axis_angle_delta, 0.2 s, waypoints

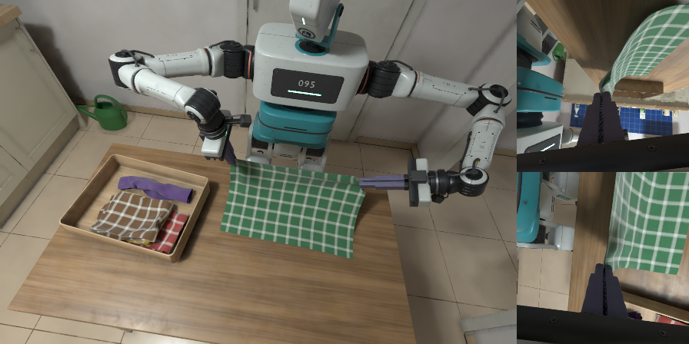R 329 -192 168, -23 18 -96, 97 -3 -23, 2. L 341 216 163, -13 -89 -44, 98 -4 -21, 3. Base. Camera 829 -77 800, -59 -3 -80, -14 99 6

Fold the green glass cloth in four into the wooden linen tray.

right position: -1.4 0.1 -1.4; rotation: -0.01 1.00 0.00 1.8; gripper: 0.0
left position: -1.4 0.0 -1.4; rotation: 0.92 0.34 -0.20 2.5; gripper: 0.0
base: 0.0 0.0 0.0
